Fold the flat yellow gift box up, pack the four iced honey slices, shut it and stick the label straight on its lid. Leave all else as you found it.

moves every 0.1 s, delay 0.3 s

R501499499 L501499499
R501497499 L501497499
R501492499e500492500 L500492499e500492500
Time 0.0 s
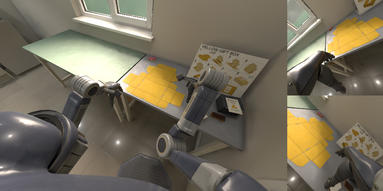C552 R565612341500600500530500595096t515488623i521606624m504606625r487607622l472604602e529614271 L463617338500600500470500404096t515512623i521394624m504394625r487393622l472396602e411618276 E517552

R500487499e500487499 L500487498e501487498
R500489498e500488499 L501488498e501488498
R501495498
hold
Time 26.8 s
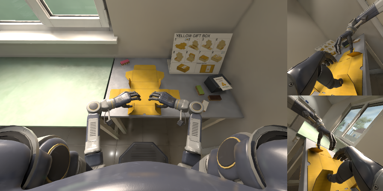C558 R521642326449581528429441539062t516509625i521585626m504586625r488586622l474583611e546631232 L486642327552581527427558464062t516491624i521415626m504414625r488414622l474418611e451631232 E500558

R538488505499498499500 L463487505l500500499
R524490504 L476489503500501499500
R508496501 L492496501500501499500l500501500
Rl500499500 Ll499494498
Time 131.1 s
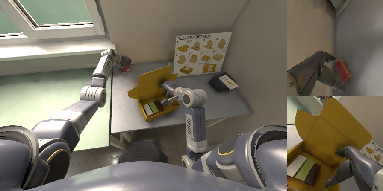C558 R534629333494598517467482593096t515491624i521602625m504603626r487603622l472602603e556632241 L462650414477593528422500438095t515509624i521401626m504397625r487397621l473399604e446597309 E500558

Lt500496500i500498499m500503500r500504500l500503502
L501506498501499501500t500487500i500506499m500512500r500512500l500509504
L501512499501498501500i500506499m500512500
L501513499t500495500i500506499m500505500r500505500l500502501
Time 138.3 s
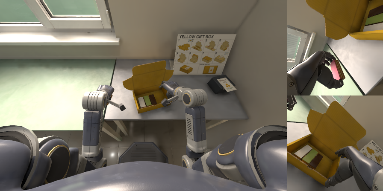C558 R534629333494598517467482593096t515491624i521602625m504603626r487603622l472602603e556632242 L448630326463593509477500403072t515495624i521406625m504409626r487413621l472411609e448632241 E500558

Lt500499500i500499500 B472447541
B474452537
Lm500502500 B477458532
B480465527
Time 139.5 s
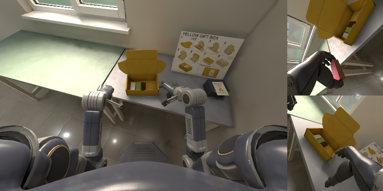C558 R533630333494598517467482593096t515491624i521602625m504603626r487603622l472602603e555632242 L448629327463592509477500403072t515495624i521406625m504409625r487414621l472411609e447632241 E500558

hold
hold
hold
L511500506500499500500
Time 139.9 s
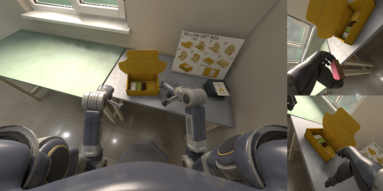C558 R534630333494598517467482593096t515491624i521602625m504603626r487603622l472602603e556632242 L448629326463593509477500403072t515495624i521406625m504409625r487414621l472411609e447632241 E500558

L523501513500498500500
L533502520500497500500
L539502524500496500500t499498500
L542502526500496500500
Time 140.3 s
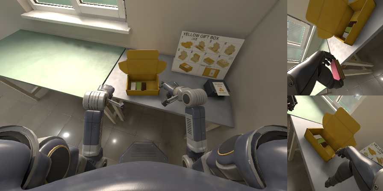C558 R534630333494598517467482593096t515491624i521602625m504603626r487603622l472602603e556632242 L450630328463593508478500403072t515495624i521406625m504409625r487414621l472411609e447632243 E500558

L542502526501496500500
L542502525501496500500
L542502525500496499500
L542502526500496499500
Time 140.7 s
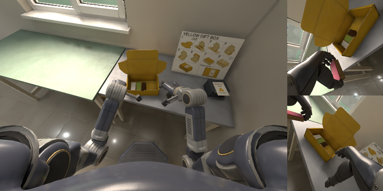C558 R534630333494598517467482593096t515491624i521602625m504603626r487603622l472602603e556632242 L466631338462592506483500401073t515495624i521406625m504409625r487414621l472411609e446631260 E500558

L541502526501496499500
L541502525501496499500
L542502525500496499500
L542502526500496500500
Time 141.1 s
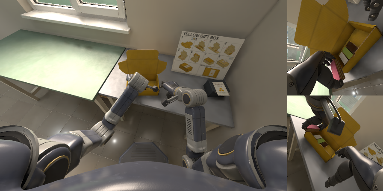C558 R534630333494598517467482593096t515491624i521602625m504603626r487603622l472602603e556632242 L485632349462592503490500401073t515495624i521406625m504409625r487414621l472411609e452625278 E500558

L540502525501496500500
L531502519501498499500
L521501512501499499500
L510500506501499499500
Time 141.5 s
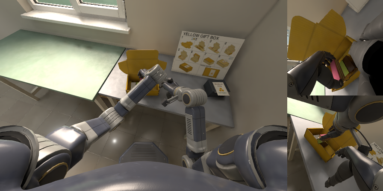C558 R534630333494598517467482593096t515491624i521602625m504603626r487603622l472602603e556632241 L504633361462592501497499400073t515495624i521406625m504409625r487414621l472411609e464615291 E500558

hold
hold
hold
hold
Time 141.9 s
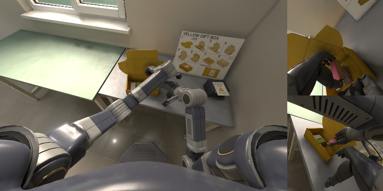C558 R534630333494598517467482593096t515491624i521602625m504603626r487603622l472602603e555632241 L514634367462593500500500400073t515495624i521406625m504409625r487414621l472411609e473608295 E500558

R509499489
R519499480500500501500
R530497479499502505500
R539496484498504509500 L499501499
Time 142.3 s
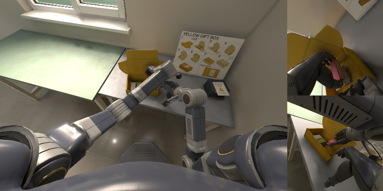C558 R534630333494598517467482593096t515491624i521602625m504603626r487603622l472602603e556632241 L514634367463593500500500400073t515495624i521406625m504409625r487414621l472411609e473608295 E500558

R541495494497505512500 L500512500
R540494504496506515500 L501525501
R539494508495506516500 L501534501
R538493508496506516500 L501537501500501500500
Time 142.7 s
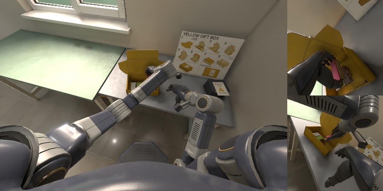C558 R546629325487598516471481594096t515491624i521602625m504603626r487603622l472602603e544631237 L514634367463593500500500400073t515495624i521406625m504409625r487414621l472411609e473608295 E500558

R537493507496506516500 L500532500
R535493507496506515500 L499523499
R528494506497505512500 L498514499
R519496504498504509500 L498508499
